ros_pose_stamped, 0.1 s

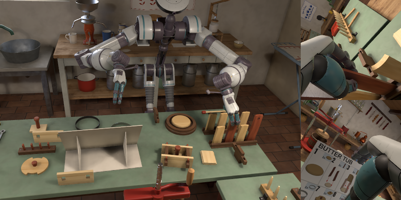R 777 -431 312, 39 -13 -91, 90 -15 40, 119, tips 21 -14 152, 30 130 154, 6 130 155. L 891 233 190, 3 37 -93, -100 0 -3, 8, tips 22 -44 152, 34 -72 154, 9 -72 154. Base. Camera 2053 -515 1121, -83 17 -54, 17 98 5
right_pose: {position: {x: 0.7769, y: -0.4308, z: 0.3122}, orientation: {x: 0.749, y: 0.628, z: 0.108, w: 0.178}}
right_gripper: {position: 0.1190}
right_thumb: {thumb_x: 0.0214, thumb_y: -0.0136, thumb_z: 0.1519}
right_index: {index_x: 0.0299, index_y: 0.1296, index_z: 0.1536}
right_middle: {middle_x: 0.0058, middle_y: 0.1303, middle_z: 0.1545}
left_pose: {position: {x: 0.8912, y: 0.2331, z: 0.1904}, orientation: {x: -0.695, y: 0.693, z: 0.122, w: 0.145}}
left_gripper: {position: 0.0076}
left_thumb: {thumb_x: 0.0215, thumb_y: -0.0441, thumb_z: 0.1525}
left_index: {index_x: 0.0336, index_y: -0.0721, index_z: 0.1544}
left_middle: {middle_x: 0.0092, middle_y: -0.0722, middle_z: 0.1537}
base: {forward: 0.0000, left: 0.0000, turn_left: 0.000}

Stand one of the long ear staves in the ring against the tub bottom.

right_pose: {position: {x: 0.7767, y: -0.4308, z: 0.3123}, orientation: {x: 0.749, y: 0.628, z: 0.108, w: 0.178}}
right_thumb: {thumb_x: 0.0212, thumb_y: -0.0135, thumb_z: 0.1519}
right_middle: {middle_x: 0.0057, middle_y: 0.1302, middle_z: 0.1545}
left_pose: {position: {x: 0.8911, y: 0.2331, z: 0.1922}, orientation: {x: -0.695, y: 0.693, z: 0.122, w: 0.145}}
left_gripper: {position: 0.0000}
left_thumb: {thumb_x: 0.0238, thumb_y: -0.0650, thumb_z: 0.1451}
left_index: {index_x: 0.0318, index_y: -0.0613, index_z: 0.1507}
left_middle: {middle_x: 0.0084, middle_y: -0.0628, middle_z: 0.1494}
base: {forward: 0.0000, left: -0.0001, turn_left: 0.000}
